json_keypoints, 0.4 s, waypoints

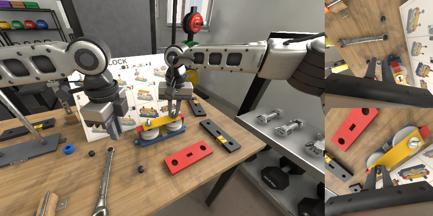R 489 -46 95, -1 0 -100, 5 100 0, 16. L 363 130 122, 0 0 -100, 99 -17 0, 16. Base. Head 0 36. Camera 128 -1 379, 81 0 -58, -1 -100 0
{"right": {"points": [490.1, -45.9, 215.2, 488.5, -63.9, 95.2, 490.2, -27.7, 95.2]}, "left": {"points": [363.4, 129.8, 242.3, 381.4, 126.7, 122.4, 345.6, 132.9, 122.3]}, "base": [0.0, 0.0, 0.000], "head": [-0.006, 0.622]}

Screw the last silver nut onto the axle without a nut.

{"right": {"points": [490.5, -46.0, 215.1, 481.8, -51.0, 95.1, 499.0, -40.1, 95.1]}, "left": {"points": [363.5, 129.9, 242.3, 373.7, 128.2, 122.3, 353.5, 131.7, 122.3]}, "base": [-0.2, 0.0, 0.000], "head": [-0.004, 0.621]}
